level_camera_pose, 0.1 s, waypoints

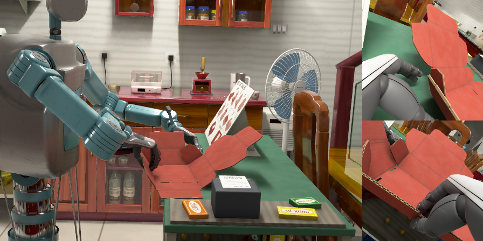R -93 481 1677, 19 97 16, 97 -21 10, 2, tips 15 37 124, 21 53 126, 4 55 125. L 25 466 1872, -22 35 -91, -97 -17 17, 96, tips 15 12 123, 21 -106 124, 4 -106 126. Base. Camera 510, 1 19 98, 100 -4 0
R477620669519597516597479510002t500500500i500500500m500500500 L506616718478535409403483517096t500500500i500500500m500500500 B500500500

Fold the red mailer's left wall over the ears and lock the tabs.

R476621669526595517596472510000t503526488i499484492m500490495 L508617716471534410405484525096t500499500 B500501500
